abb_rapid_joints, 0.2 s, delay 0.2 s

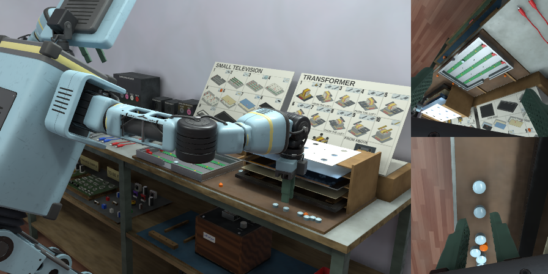R joints 95 81 -63 73 86 -90 66, 448 -654 855, 0 0 -100, 97 26 0, 27. L joints 145 59 -64 119 126 -93 16, 368 191 1174, 17 -45 -88, 86 50 -9, 110. Torso joints 356. Base. Camera -547 -1266 1353, 70 66 -28, 69 -72 3
T_ROB_R: MoveAbsJ [94.7,81.1,-63.1,73.1,86.1,-89.9,66.1], vmax, fine, tool0;
T_ROB_R: g_MoveTo 26.9;
T_ROB_L: MoveAbsJ [145.2,58.7,-64.0,119.4,126.5,-92.8,15.5], vmax, fine, tool0;
T_ROB_L: g_MoveTo 110.0;
Set_torso [356.2];
Set_base [0.0,0.0,0.0];

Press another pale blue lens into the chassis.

T_ROB_R: MoveAbsJ [95.2,80.8,-69.2,72.4,87.7,-84.6,66.0], vmax, fine, tool0;
Set_base [0.0,-0.1,0.0];
